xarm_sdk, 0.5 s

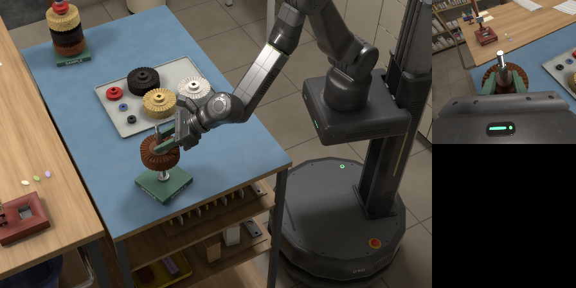R 699 232 179, 81 -12 -57, -14 -99 0, 35. Base. Camera 730 1384 1428, -11 -66 -74, -98 18 -2
arm.set_servo_cartesian([699.1, 232.2, 179.2, 179.6, -55.4, -7.9])
arm.set_gripper_position(273)
base.move(0.0, 0.0, 0.0)

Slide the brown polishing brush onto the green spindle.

arm.set_servo_cartesian([697.7, 233.9, 101.9, 179.9, -55.2, -7.8])
arm.set_gripper_position(197)
base.move(-0.1, 0.1, 0.0)
